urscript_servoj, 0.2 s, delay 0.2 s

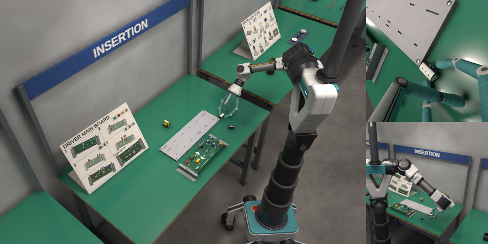R joints -44 44 26 95 103 -56 93, 273 -486 23, 49 52 -70, -48 -50 -71, 55, tips 0 53 154, 21 12 200, -21 12 200. Torso joints 525. Base. Camera 578 1031 1513, -3 -70 -71, -100 4 0
servoj([-0.7642, 0.7603, 0.4625, 1.6554, 1.7971, -0.9832, 1.6316])
rq_move(175)
set_thumb([0.000, 0.053, 0.154])
set_index([0.021, 0.012, 0.200])
set_middle([-0.021, 0.012, 0.200])
set_torso([0.525])
set_base([0.000, 0.000, 0.0000])

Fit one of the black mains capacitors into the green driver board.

servoj([-0.7652, 0.7600, 0.4628, 1.6568, 1.7967, -0.9822, 1.6322])
rq_move(188)
set_index([0.014, 0.008, 0.201])
set_middle([-0.014, 0.008, 0.201])
